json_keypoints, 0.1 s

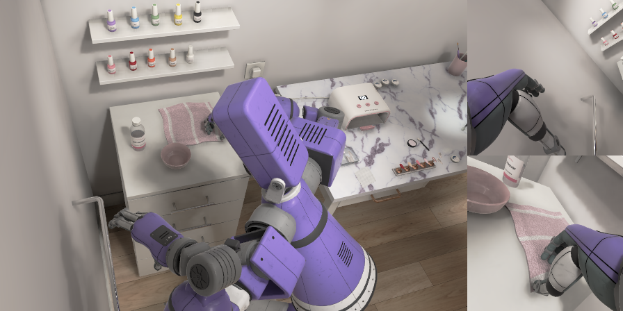R 464 -358 783, 2 0 -100, 100 -2 2, 40, tips 15 20 124, 21 74 125, 4 74 125, -12 75 122. L 285 347 1268, 45 6 -89, -87 28 -42, 96, tips 15 12 123, 21 -106 124, 4 -106 125, -13 -107 122. Camera 16 651 2078, 21 -58 -79, -88 -46 11
{"right": {"points": [461.8, -357.3, 903.0, 433.9, -357.0, 782.5, 493.5, -358.1, 783.4], "thumb": [14.7, 19.6, 124.2], "index": [21.0, 73.9, 125.4], "middle": [4.1, 74.4, 125.1], "ring": [-12.4, 75.3, 121.8]}, "left": {"points": [231.5, 340.5, 1374.9, 235.0, 363.4, 1243.6, 335.4, 331.4, 1292.0], "thumb": [15.1, 12.0, 123.1], "index": [21.1, -105.7, 124.2], "middle": [4.0, -106.2, 125.3], "ring": [-12.5, -106.9, 121.5]}}

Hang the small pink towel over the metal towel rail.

{"right": {"points": [461.8, -357.3, 898.0, 433.7, -357.0, 777.5, 493.6, -358.1, 778.5], "thumb": [14.8, 19.3, 124.2], "index": [20.9, 74.1, 125.4], "middle": [4.1, 74.8, 125.6], "ring": [-12.5, 75.7, 121.7]}, "left": {"points": [231.5, 340.5, 1374.8, 235.0, 363.4, 1243.6, 335.4, 331.5, 1291.9]}}
